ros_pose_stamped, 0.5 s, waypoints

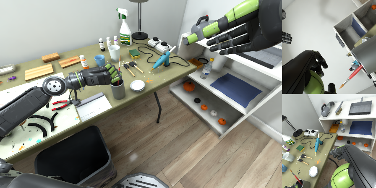R 384 -63 385, 33 72 -61, 79 -57 -23, 96, tips 15 -12 123, 21 106 124, 4 106 125, -13 107 122, -28 104 102. L 502 221 183, 98 -18 -8, 18 98 -1, 25, tips 17 -19 107, 17 -74 108, 6 -44 74, -10 -40 66, -21 -39 59. Camera 98 17 494, 66 13 -74, 20 -98 0
right_pose: {position: {x: 0.3838, y: -0.0629, z: 0.3849}, orientation: {x: -0.821, y: -0.366, z: -0.331, w: 0.288}}
right_gripper: {position: 0.0960}
right_thumb: {thumb_x: 0.0149, thumb_y: -0.0120, thumb_z: 0.1231}
right_index: {index_x: 0.0211, index_y: 0.1056, index_z: 0.1242}
right_middle: {middle_x: 0.0039, middle_y: 0.1063, middle_z: 0.1253}
right_ring: {ring_x: -0.0126, ring_y: 0.1067, ring_z: 0.1216}
right_little: {little_x: -0.0282, little_y: 0.1043, little_z: 0.1022}
left_pose: {position: {x: 0.5020, y: 0.2212, z: 0.1825}, orientation: {x: 0.063, y: 0.731, z: -0.064, w: 0.676}}
left_gripper: {position: 0.0248}
left_thumb: {thumb_x: 0.0166, thumb_y: -0.0192, thumb_z: 0.1068}
left_index: {index_x: 0.0165, index_y: -0.0744, index_z: 0.1076}
left_middle: {middle_x: 0.0065, middle_y: -0.0437, middle_z: 0.0743}
left_ring: {ring_x: -0.0101, ring_y: -0.0403, ring_z: 0.0658}
left_little: {little_x: -0.0214, little_y: -0.0394, little_z: 0.0592}

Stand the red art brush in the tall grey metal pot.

right_pose: {position: {x: 0.3834, y: -0.0630, z: 0.3852}, orientation: {x: -0.821, y: -0.366, z: -0.332, w: 0.288}}
left_pose: {position: {x: 0.4557, y: 0.2242, z: 0.2169}, orientation: {x: 0.064, y: 0.731, z: -0.064, w: 0.676}}
left_gripper: {position: 0.0251}
left_thumb: {thumb_x: 0.0164, thumb_y: -0.0197, thumb_z: 0.1071}
left_index: {index_x: 0.0168, index_y: -0.0746, index_z: 0.1075}
left_middle: {middle_x: 0.0065, middle_y: -0.0437, middle_z: 0.0744}
left_ring: {ring_x: -0.0102, ring_y: -0.0402, ring_z: 0.0658}
left_little: {little_x: -0.0211, little_y: -0.0394, little_z: 0.0592}
